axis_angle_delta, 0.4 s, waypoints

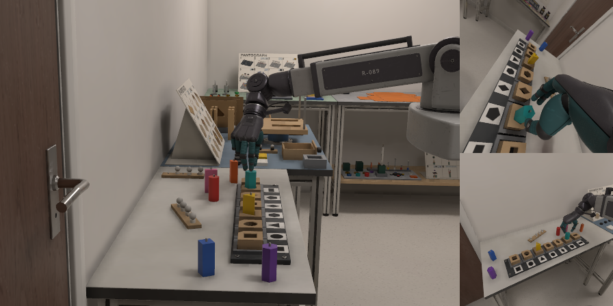R 559 -54 110, 1 -1 -100, 32 95 0, 38, tips 15 20 122, 23 72 123, 6 73 123, -8 28 69, -17 30 61. Base. Camera 569 1588 504, 3 -98 -22, -100 -3 2

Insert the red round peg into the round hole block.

position: 5.8 0.1 2.2; rotation: -0.05 -0.05 -1.00 0.7; gripper: 4.3; thumb: 0.1 -0.1 0.0; index: 0.0 0.4 0.0; middle: 0.0 0.4 0.0; ring: -0.1 0.2 0.8; little: -0.1 0.2 0.9
